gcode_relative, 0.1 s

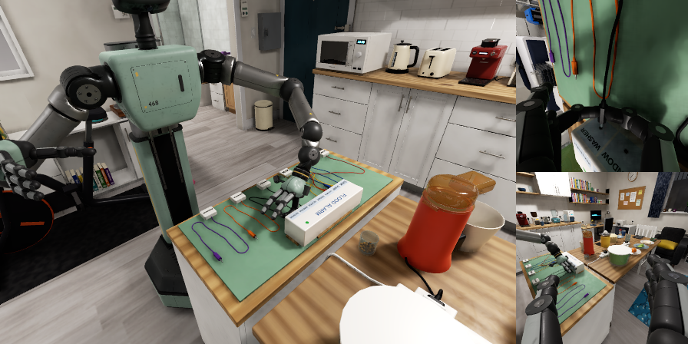R 467 -364 381, 71 69 -15, 71 -70 8, 126, tips 0 -75 145, 23 74 147, 0 74 147, -23 74 147. L 609 123 39, 13 -68 -72, 2 73 -69, 5, tips 0 13 127, 23 -78 145, 0 -10 130, -23 -78 145. Base. Camera 1065 -334 624, -67 53 -53, 64 77 -4

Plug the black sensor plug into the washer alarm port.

T2 G91 G1 X2.4 Y0.3 Z0.0 A0.0 B0.0 C0.0 S0.0
